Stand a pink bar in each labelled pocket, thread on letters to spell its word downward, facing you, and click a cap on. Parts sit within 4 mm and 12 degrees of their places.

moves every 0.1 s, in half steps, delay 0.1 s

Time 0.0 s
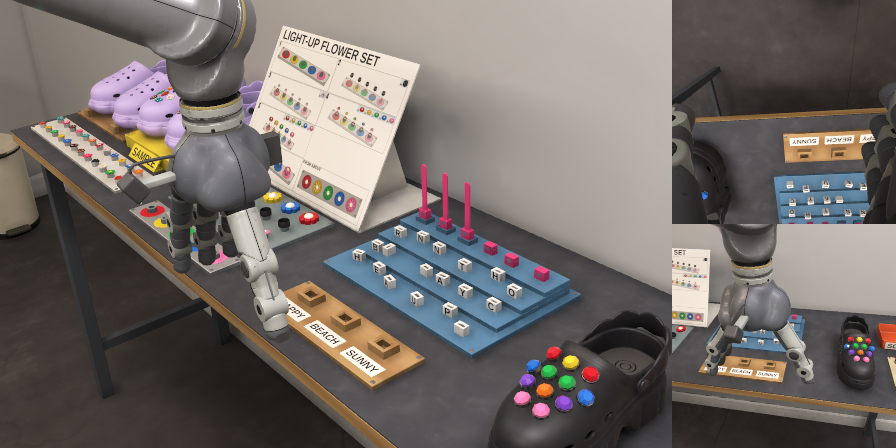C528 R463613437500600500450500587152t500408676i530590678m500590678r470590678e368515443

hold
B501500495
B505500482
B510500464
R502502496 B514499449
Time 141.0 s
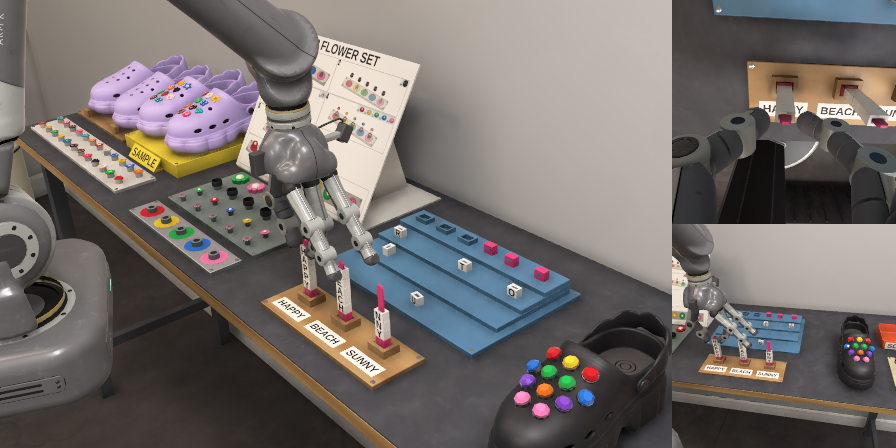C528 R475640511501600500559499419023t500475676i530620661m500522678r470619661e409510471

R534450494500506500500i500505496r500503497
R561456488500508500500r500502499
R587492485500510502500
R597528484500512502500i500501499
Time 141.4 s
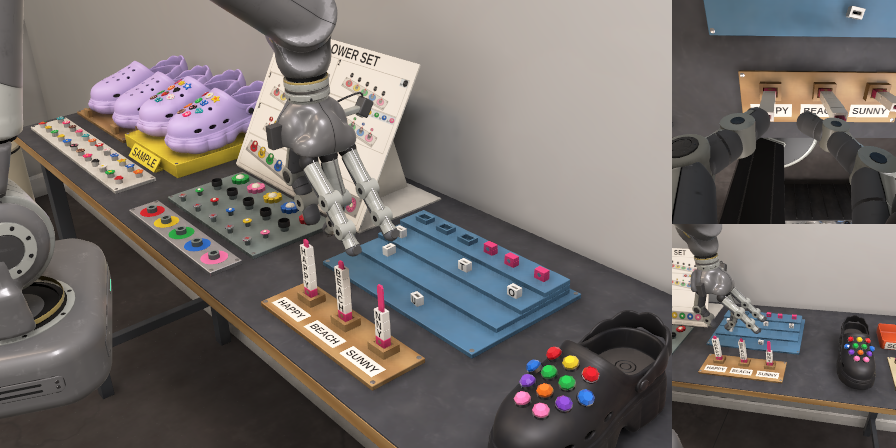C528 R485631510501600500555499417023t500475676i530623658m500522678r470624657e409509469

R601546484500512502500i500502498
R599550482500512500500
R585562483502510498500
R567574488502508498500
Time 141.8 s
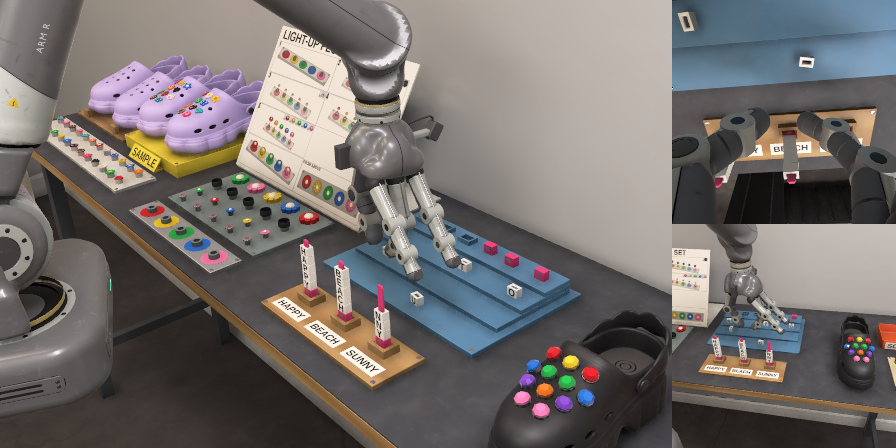C528 R506641506499600500548500412023t500475676i530623659m500522678r470625657e427516478

R542568492500506498500
R518554497500504498500i500503497
R502528500
hold
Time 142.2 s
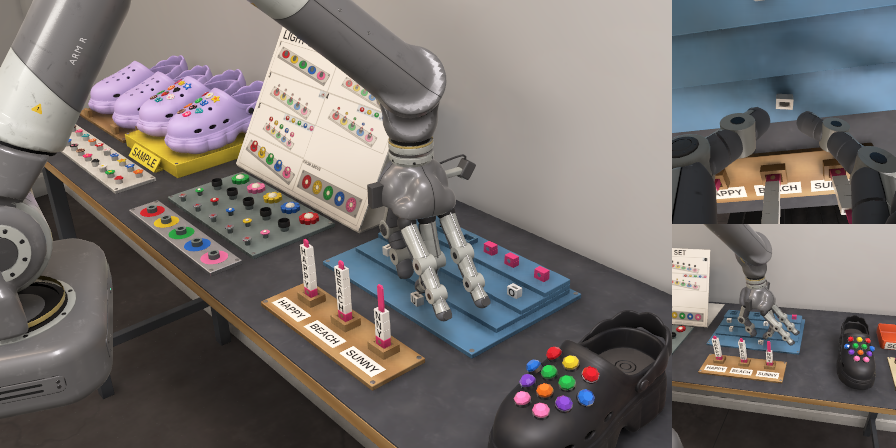C528 R514654505499600500544500410023t500475676i530623659m500522678r470625657e440524482

R500500500
hold
hold
R498506500
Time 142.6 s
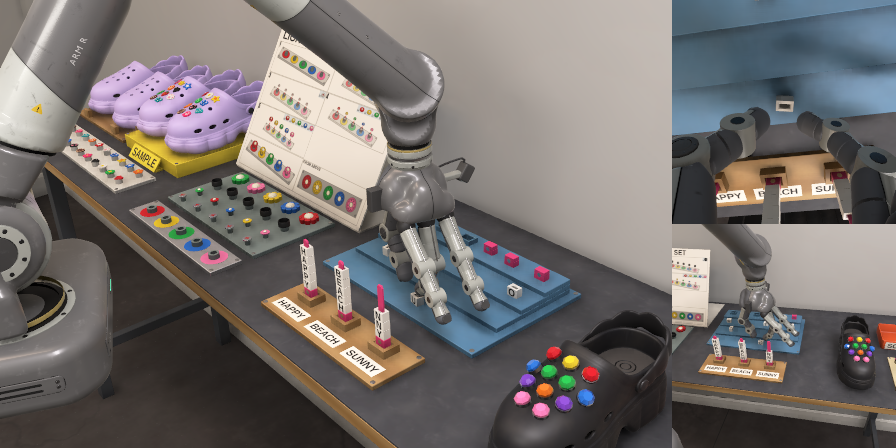C528 R514655505500600500544500410023t500475676i530622659m500522678r470625657e440524482

R498514500
R500522500
R500526500
R500522500
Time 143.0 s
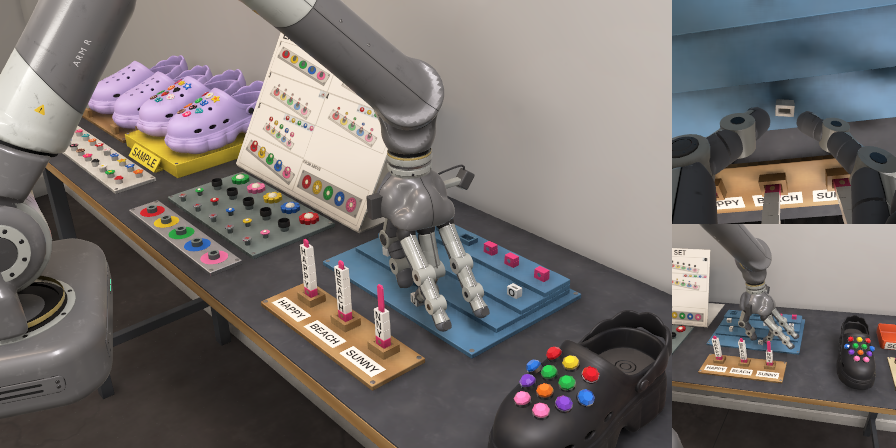C528 R514658504500600500544500410023t500475676i530622659m500522678r470625657e441525483

R500516500
hold
hold
hold
Rt500505500i500502498m500496500
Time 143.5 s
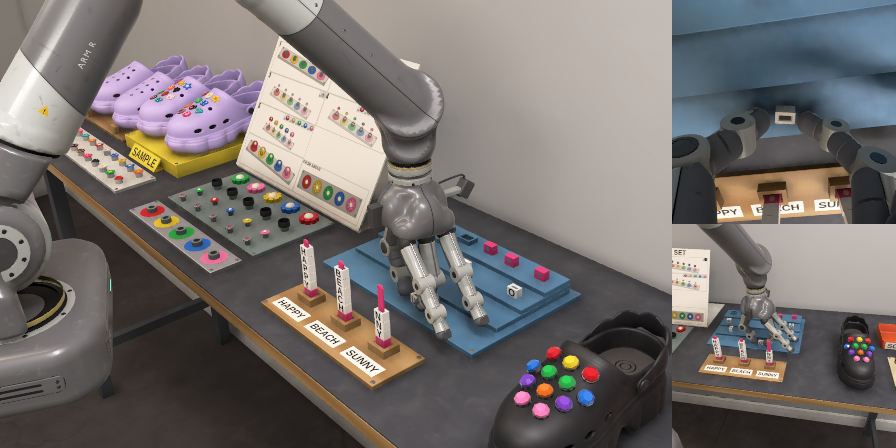C528 R514661505500600500544500410023t500475676i530622659m500522678r470625657e443526484

Rm500495500
R500502498t500506500m500495500
Rt500502499m500498499
R500498498t500503499i500500499m500496498r500495504
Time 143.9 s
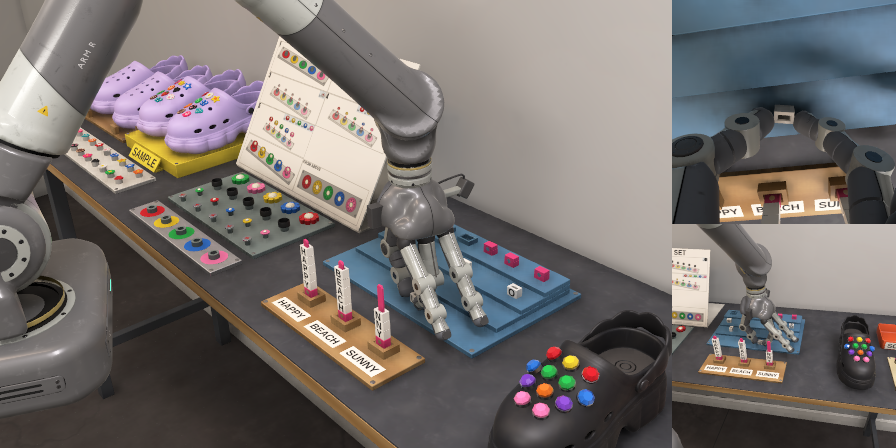C528 R514661504500600500544500410016t500479676i530621660m500518678r470625657e443526483

R500482498i500498501r500493506
R498458496500498500500t500503499i500498502m500495499r500493506
R491430483500494500500r500492506
R482414463500488500500i500501499
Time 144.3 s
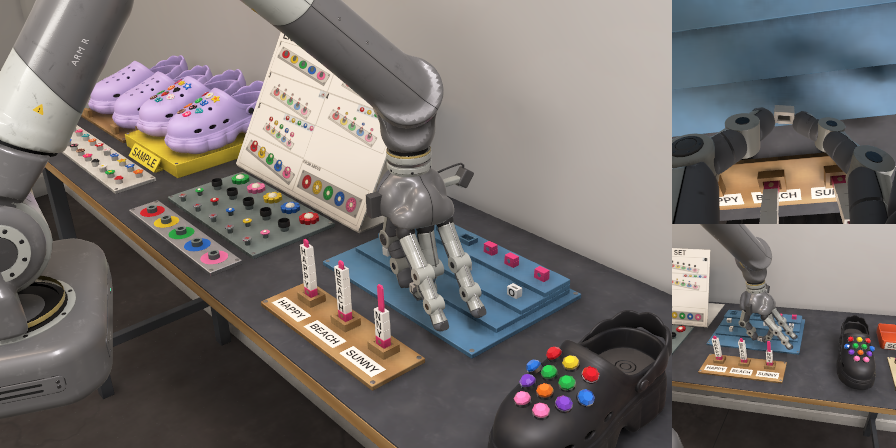C528 R513652503500600500546500411015t500480676i530616664m500517678r470617664e438522481

R472420440500484500500r500496503
R463434422500484500500r500497502
R461444414500486502500
R461448416500488502500
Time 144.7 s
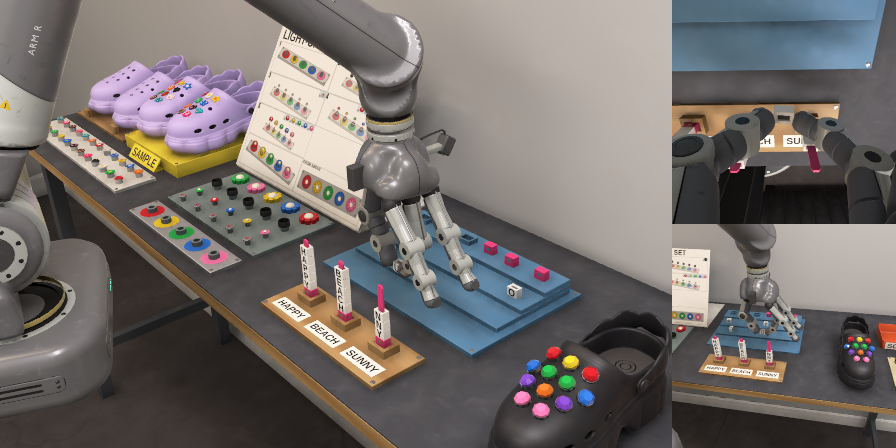C528 R506637487501600501556500417015t500480676i530613667m500517678r470611667e424514470

R468462434500492502500
R479474455
R491488477498498502500
R498496492
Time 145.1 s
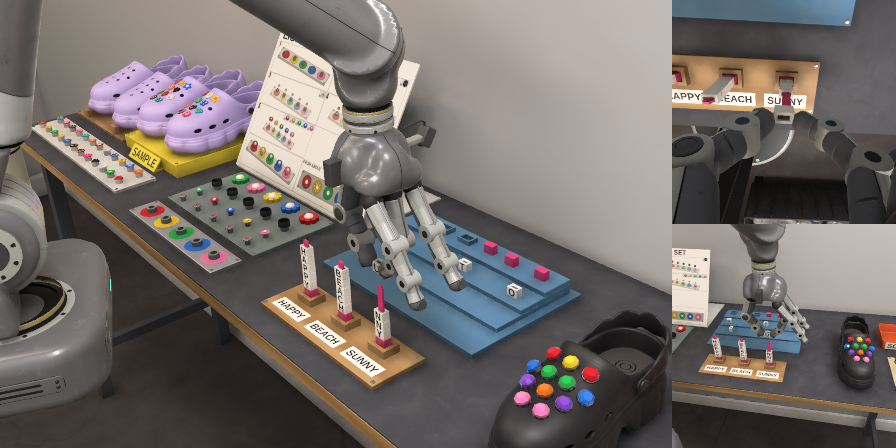C528 R501631477500600501559501419015t500480676i530613667m500517678r470611667e417511465

hold
hold
R500510500498502498500
R500518500
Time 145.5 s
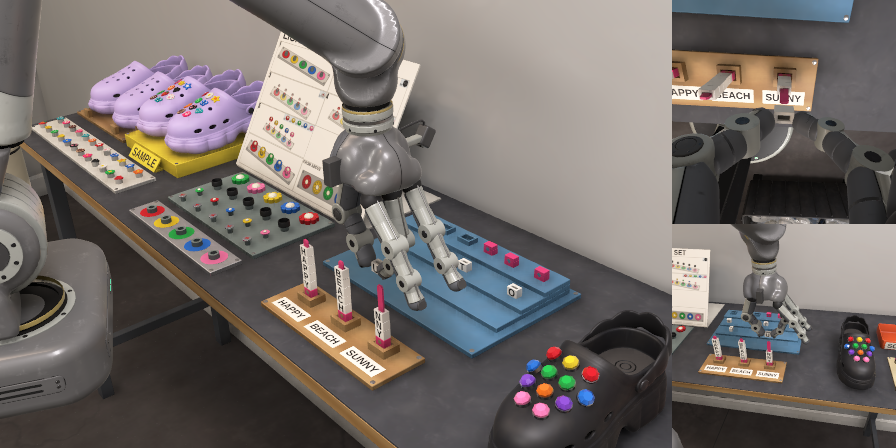C528 R501631477500600500559500420015t500480676i530613667m500517678r470611667e416511465

R500520500
R500518500500502500500
R500518500
R498520500
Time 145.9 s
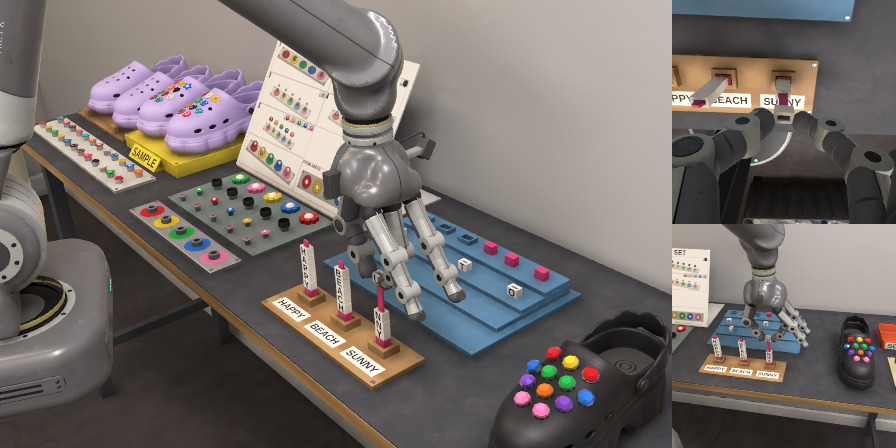C528 R501635476501600500558499419015t500480676i530613667m500517678r470611667e418511466

R500534500
R500548502
R500540502
R500522500
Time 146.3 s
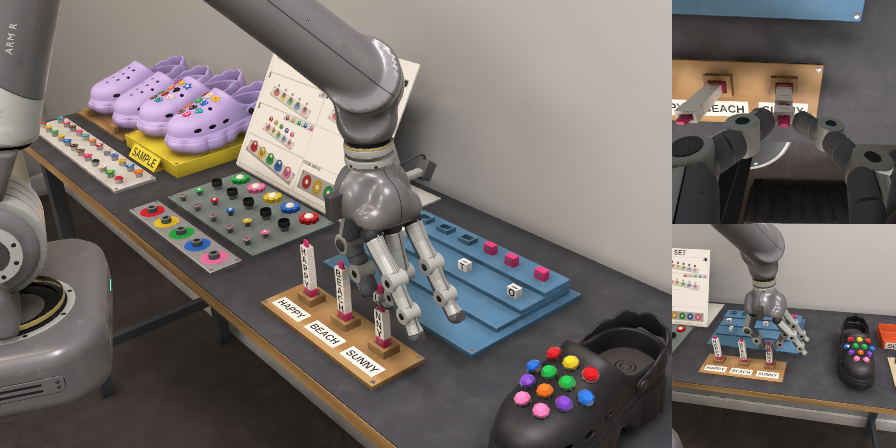C528 R500643477500600500558499419015t500480676i530613667m500517678r470611667e422513467

hold
hold
R500500500
hold
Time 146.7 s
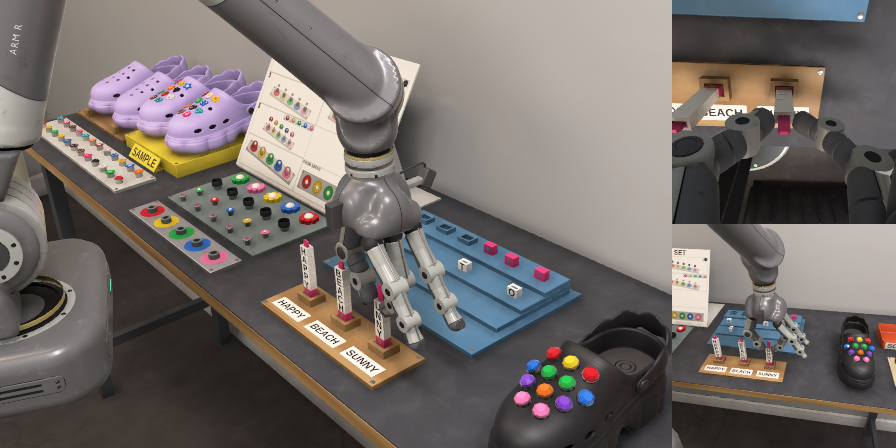C528 R500645477501600500558499419015t500480676i530613667m500517678r470611667e424513468

Ri500503498m500497499
Rt500501500i500501499m500499500
Rt500499500i500499500m500501500
Rt500498500i500499501m500502500
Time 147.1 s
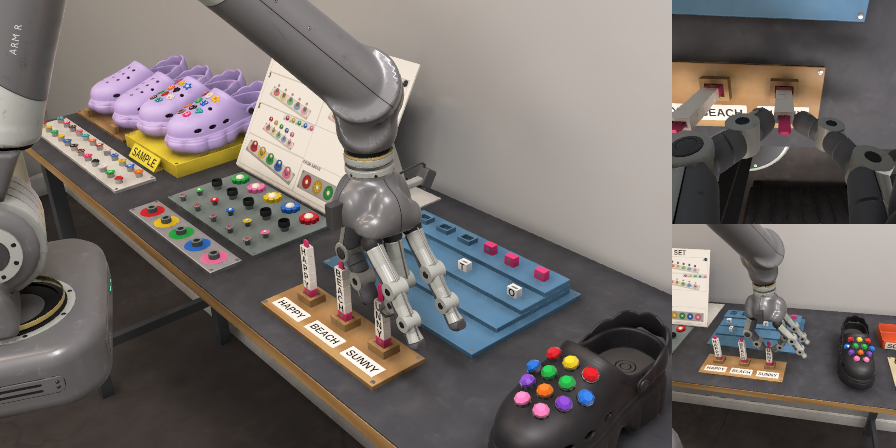C528 R500645477501600500558499419015t500479676i530613666m500518678r470611667e424513468

Rt500497500i500498502m500503500
Rt500497500i500497502
Rt500498500i500503498m500502500r500504497
Ri500507495r500508494
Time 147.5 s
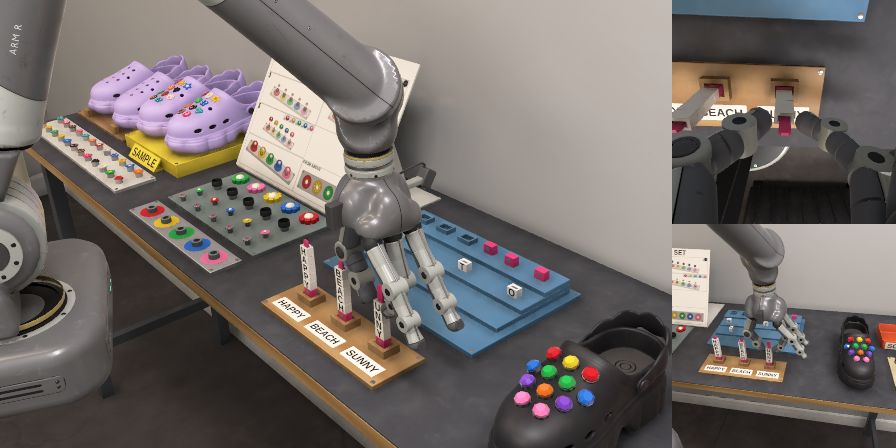C528 R500645477501600500558499419021t500476676i530609670m500521678r470611667e424513468

Ri500511492r500510492
Ri500506495r500509493
Ri500506495r500506495
hold
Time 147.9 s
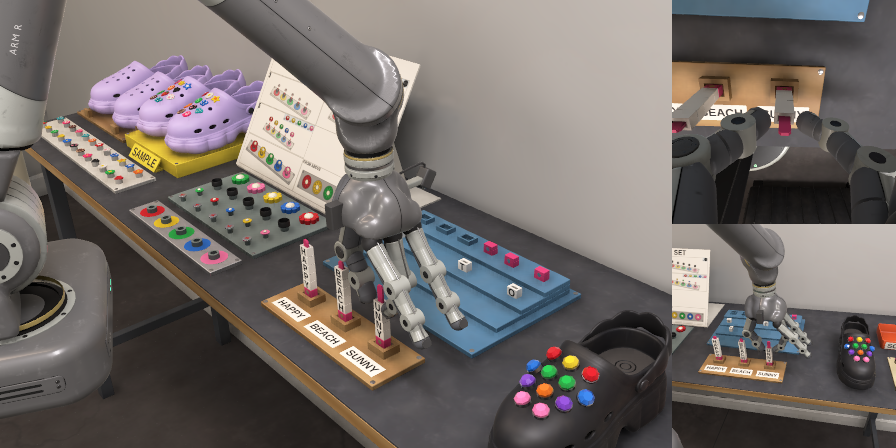C528 R500645477501600500558499419022t500476676i530617664m500521678r470622659e424513468

Rr500502499
R500496500t500501500i500505496m500498500
R500478500t500504499i500501499m500495498r500497503
R500456500t500501500i500503497m500499500r500500499
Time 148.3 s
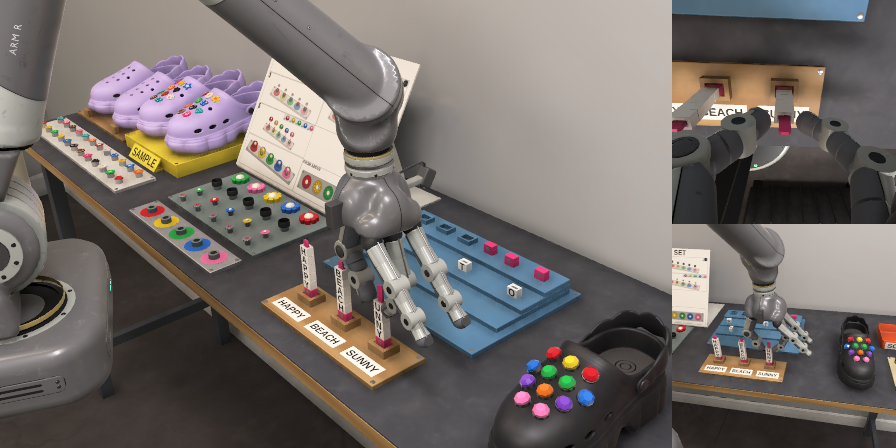C528 R500644477501600500558499419021t500476676i530622659m500521678r470625657e424513468

R500426506t500501500r500501499
R501412516500502500500i500504496
R505446552
R509496588500504502500i500504496
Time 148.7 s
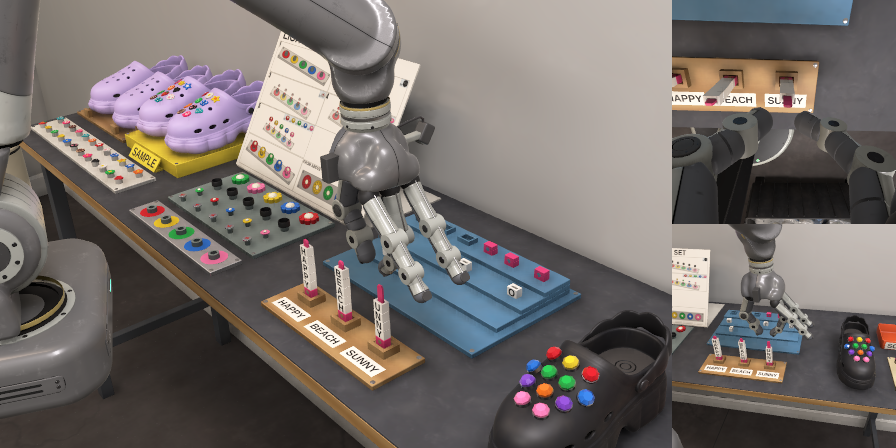C528 R501628479502600500557499418019t500478676i530622660m500520678r470625656e416510465

R512532605
R510544606500504502500i500503497
R508548602500504500500
R510548604502504500500
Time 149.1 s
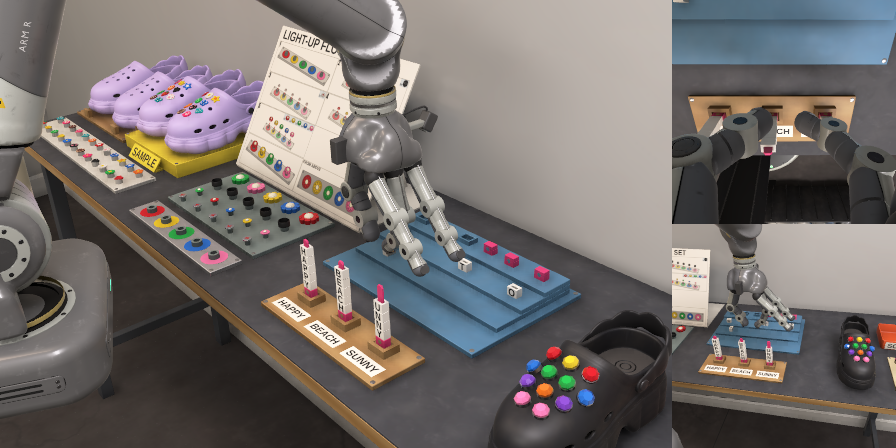C528 R503635502500600499555499416019t500478676i530621660m500520678r470625657e422513473

R510548604502504500500
R510548602502504500500i500503497
R510546602502504498500
R510544596
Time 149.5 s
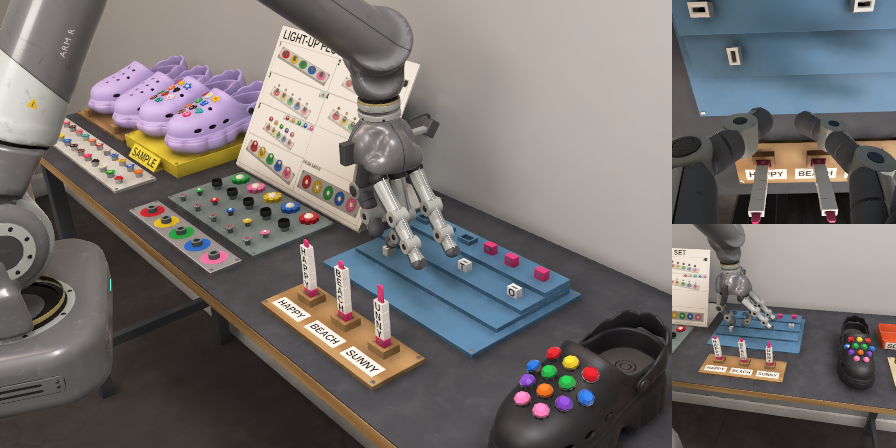C528 R505646524499600499552500415019t500478676i530620661m500520678r470625657e432520484

R506534576i500503497
R505524552
R504510526i500503497
R500502508i500503497
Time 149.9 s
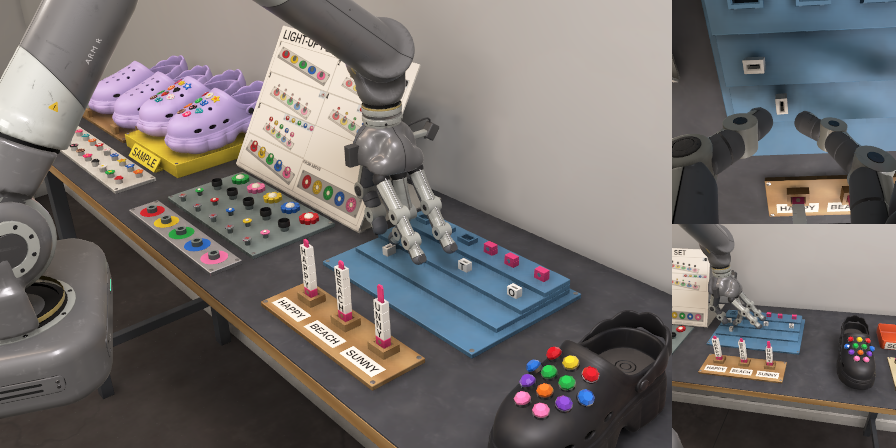C528 R506653539500600499552500414019t500478676i530619662m500520678r470625657e438527494

Ri500506495
hold
Ri500505496
Ri500503497
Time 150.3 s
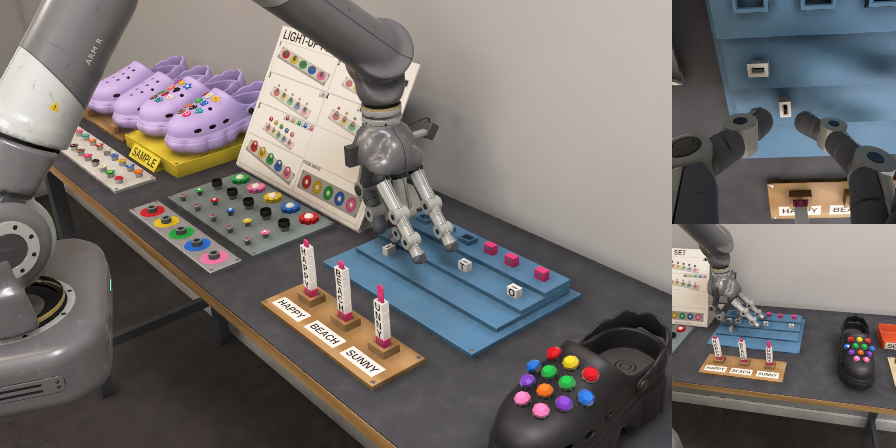C528 R506653540500600500552500414019t500478676i530623659m500520678r470625657e438528495

R500504498
R500510498
R502518500
R502524500
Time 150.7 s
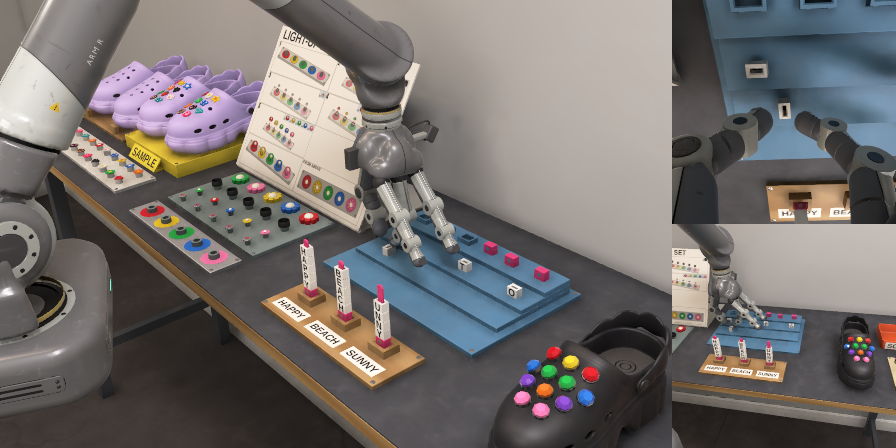C528 R506654539500600500552500414019t500478676i530624657m500520678r470625657e438528495

R500526500
R498520500
R500510500
hold
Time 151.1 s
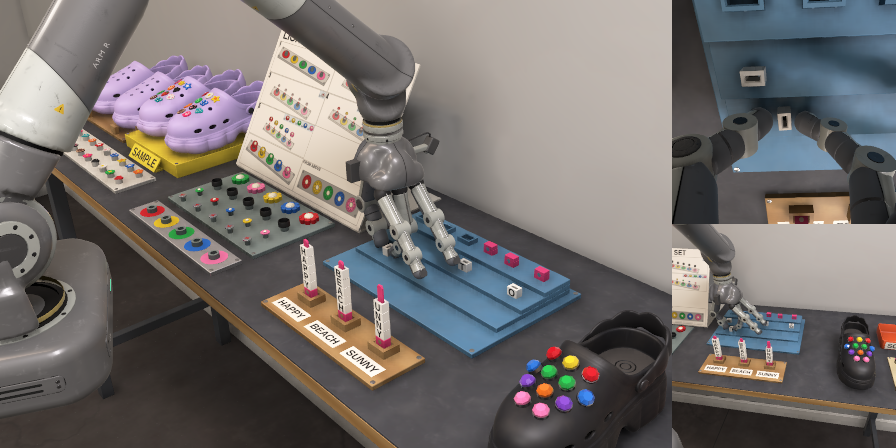C528 R506659539500600500552500414019t500478676i530625657m500520678r470625657e440530496

hold
R500502498t500505500m500495500
hold
Rt500505500m500494500
Rt500501500m500498500
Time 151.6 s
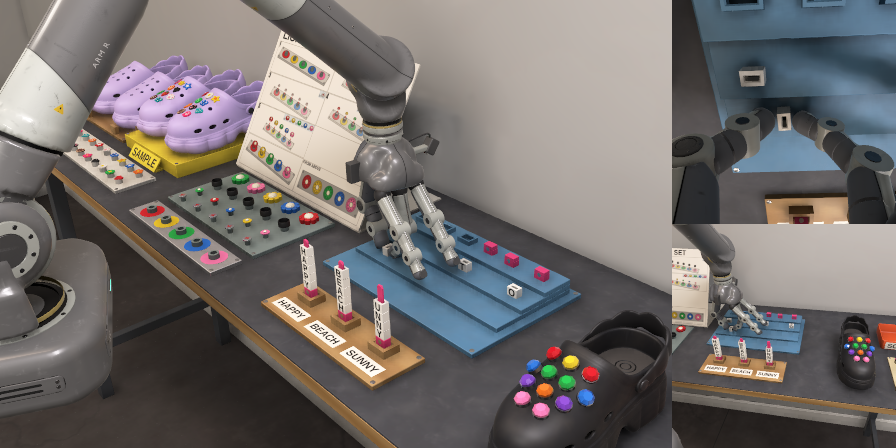C528 R506659539500600500552500414013t500480676i530625657m500517678r470625657e440530496

Rt500503499i500497503m500495498r500496503
Ri500493506r500493506
R500494498i500493506m500495498r500493506
R500476496500498500500t500503499i500495504r500493506
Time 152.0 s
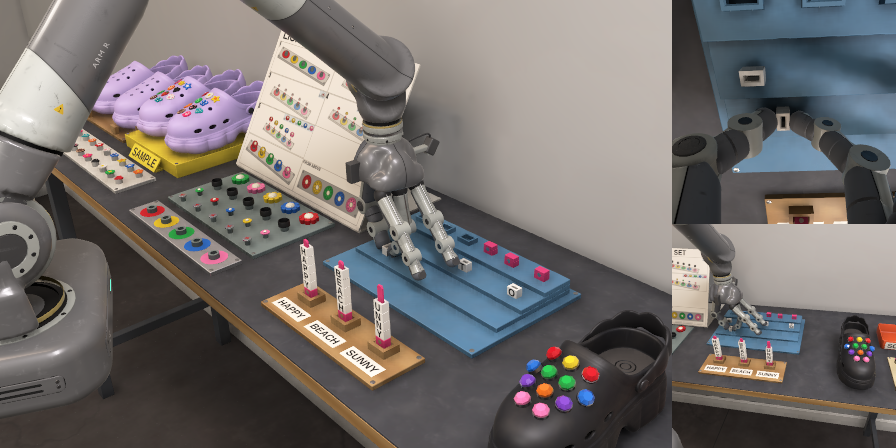C528 R506659539500600500552500414009t500482676i530622659m500514678r470621660e440530496

R499462476500486500500i500495504r500493505
R495458444500468500500r500496503
R493460420500450500500
R493462410500436500500i500498501r500497502
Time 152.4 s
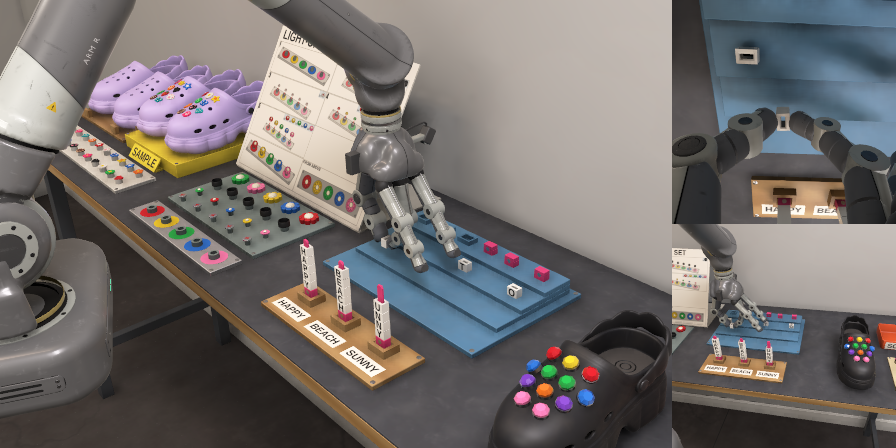C528 R506652533500600500562500421009t500482676i530615665m500514678r470613666e437526491

R493464410500428502500
R493466414500426502500i500498501r500498501
R493468416498424500500i500497502
R491468416498424500500
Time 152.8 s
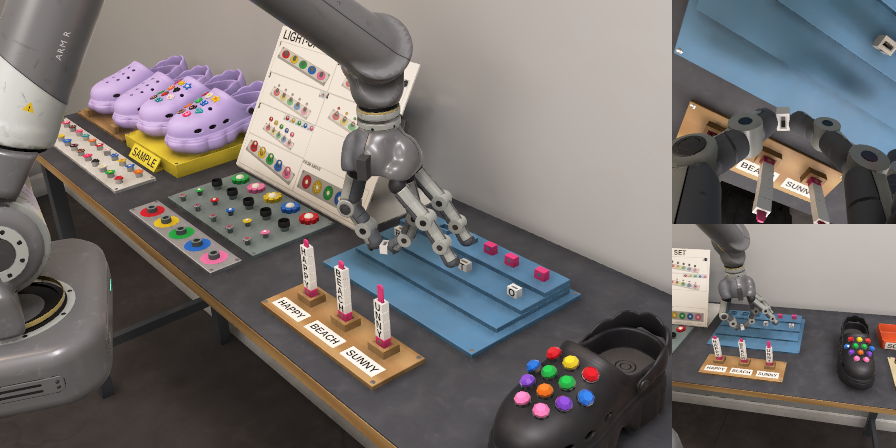C528 R505644514500600501593500463009t500482676i530613666m500514678r470611668e432518477

R491466416500426502500
R493464412500426502500
R493464410498432500500
R493464410498442500500
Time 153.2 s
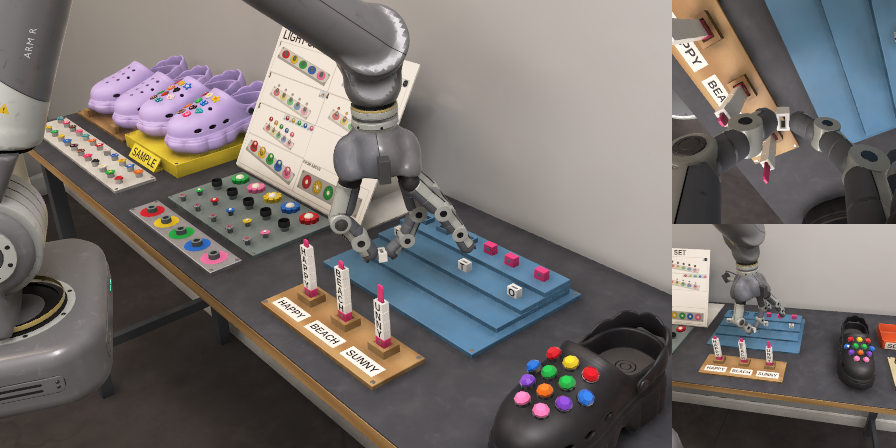C528 R503637495500600501598500519009t500482676i530610668m500514678r470611668e425513466

R496470424498460502500
R497480444498480502500
R498488470
R497494490
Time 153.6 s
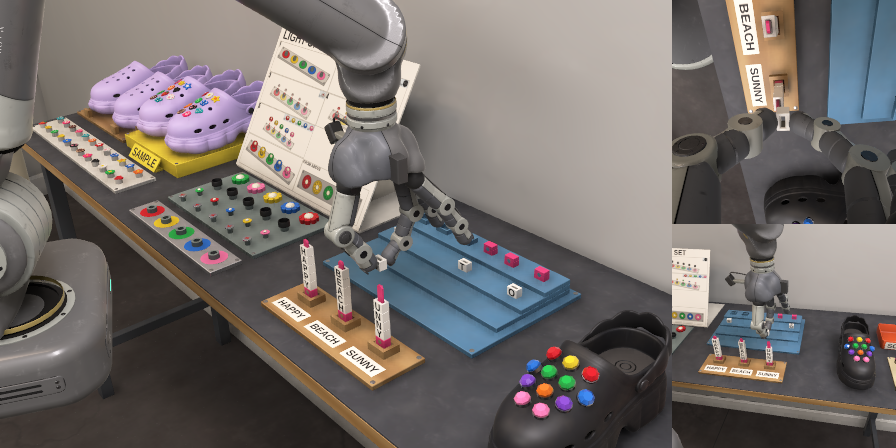C528 R502630479500600501587500549009t500482676i530610668m500514678r470611668e418511461

hold
R500502500
hold
R502506498500498500500
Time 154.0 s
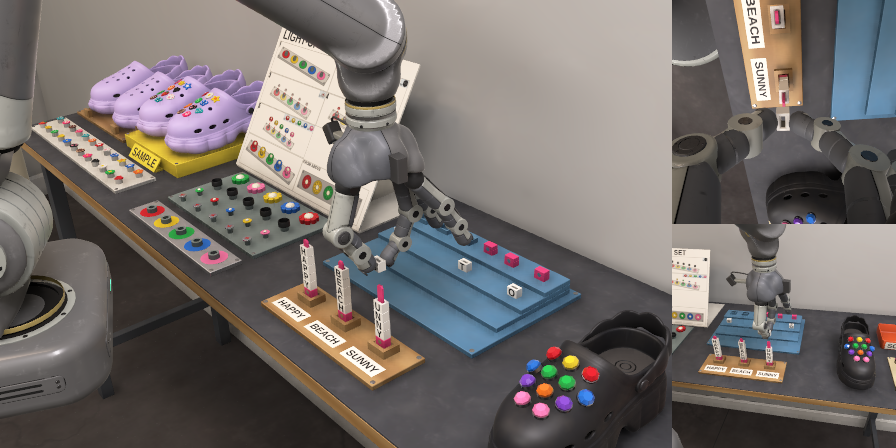C528 R501630477500600500587500549009t500482676i530610668m500514678r470611668e418511461

R502520498502494502500
R502526500502492502500
R500524502
R498518502
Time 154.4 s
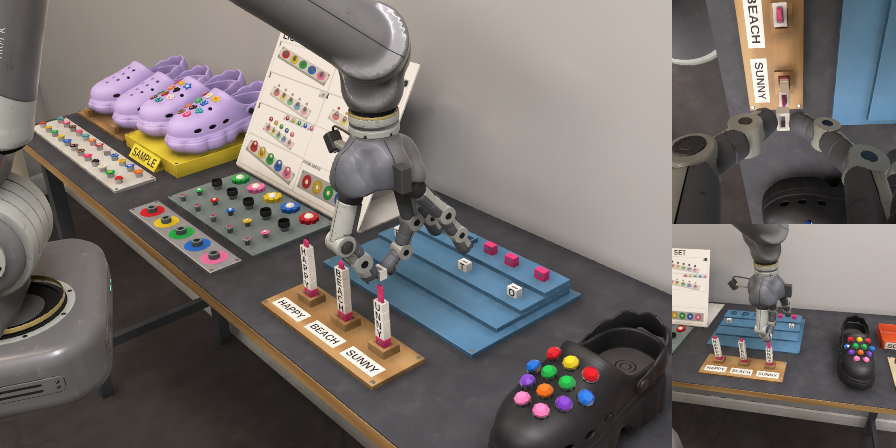C528 R502633477499600501585501552009t500482676i530610668m500514678r470611668e420512461

R500516500
R500518500
R500524500
R500524500
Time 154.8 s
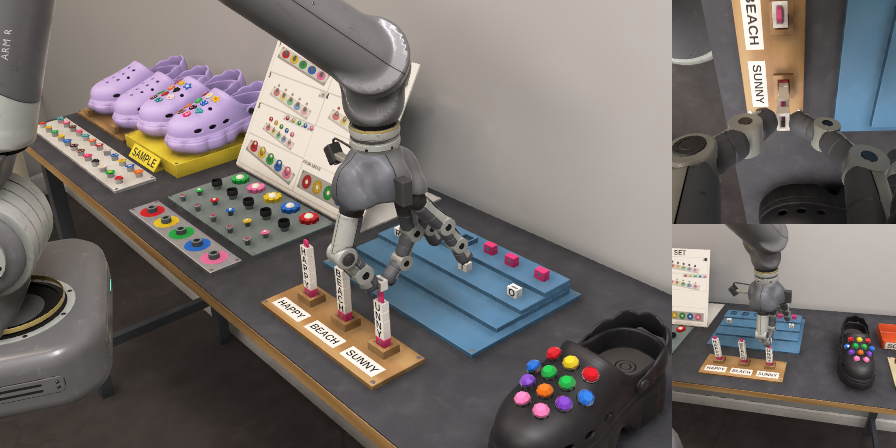C528 R501637477499600501585501552009t500482676i530610668m500514678r470611668e422512461

R500518500
R500510500
R500504500
hold
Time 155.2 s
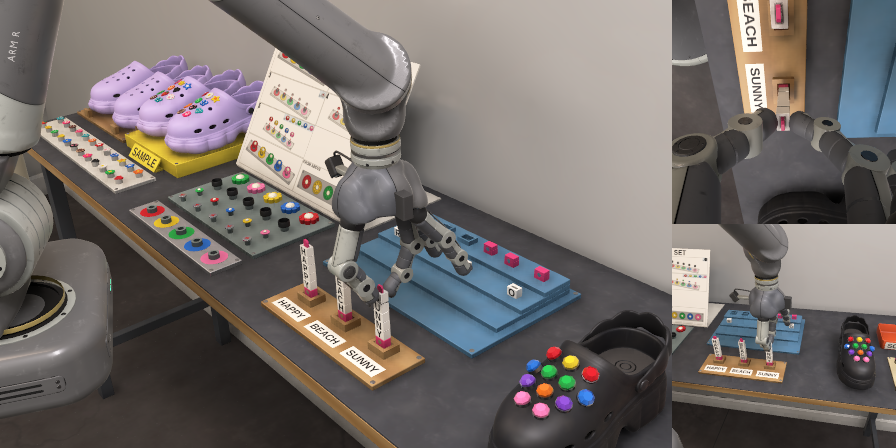C528 R501641477499600501585501552009t500482676i530610668m500514678r470611668e425513461

hold
Rm500497499
Rt500501500m500499500
Rt500499500m500501500
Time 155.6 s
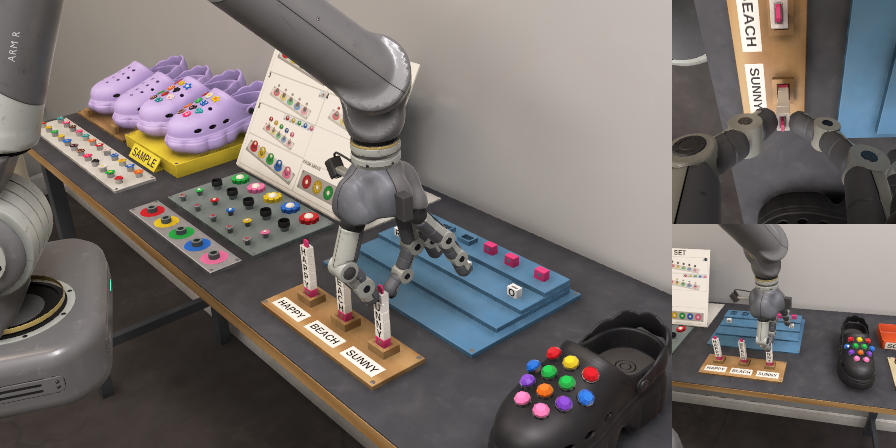C528 R502642477499600501585501552009t500482676i530610668m500514678r470611668e425513461

Rt500498500m500502500
Rt500496500m500503500
Rt500495500m500504500
Ri500507495m500506500r500507495
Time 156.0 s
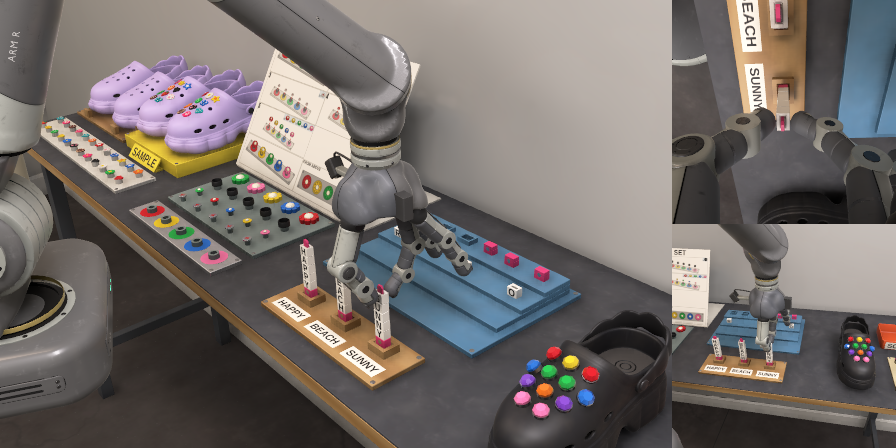C528 R502641477499600501585501552014t500479676i530610668m500517678r470611668e425513461

Rt500497500i500510492r500510493
Ri500511492r500510492
Ri500508494r500507494
R500496500i500504496
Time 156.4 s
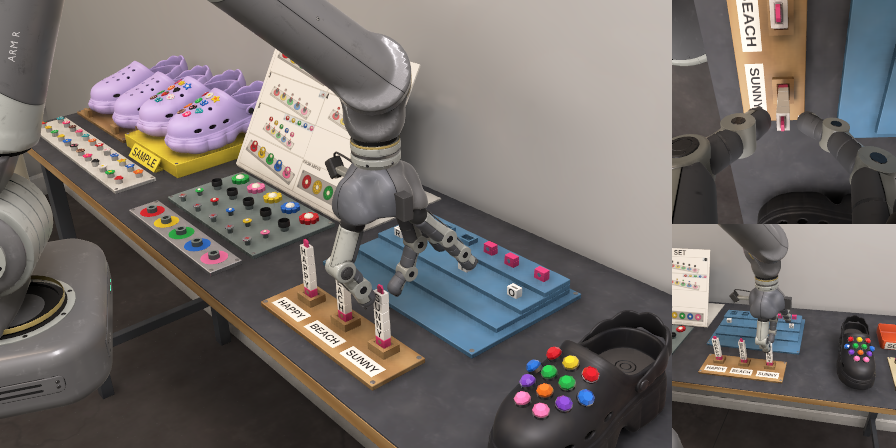C528 R502641477499600501585501552023t500476676i530622660m500522678r470620660e425513461

R500480500500498500500i500502498r500503498
R504462502500494500500i500502498
R525446513500476500500i500503497r500501499
R552448527500454500500i500504496
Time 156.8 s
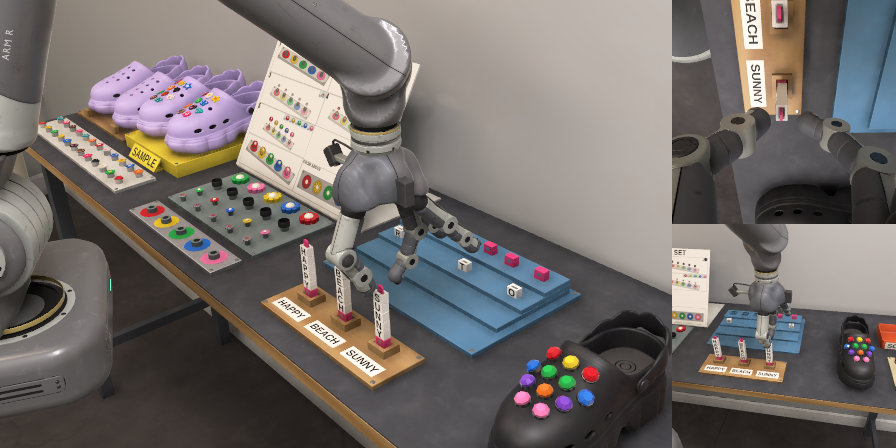C528 R502636478499600501583500556023t500476676i530622660m500522678r470625657e422512461

R576480538500436500500i500504496
R589514543500424500500i500503497
R589530545500420500500
R585532543500420498500
